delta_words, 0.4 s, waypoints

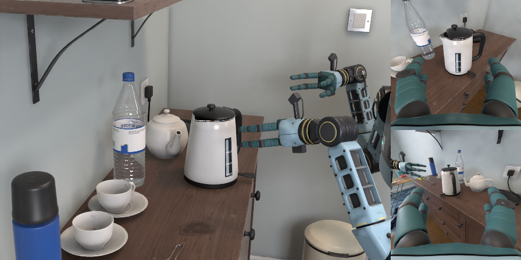R 385 409 1649, -83 7 -56, -55 6 83, 112, tips 19 -66 131, 19 66 131, -19 66 131, -19 -66 131. L 186 425 1213, -60 30 74, 78 4 62, 112, tips 19 66 131, 19 -66 131, -19 -66 131, -19 66 131. Camera 626, 1 33 94, 100 -3 0

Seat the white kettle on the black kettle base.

R down 89 tipaway 0 L down 89 tipaway 0
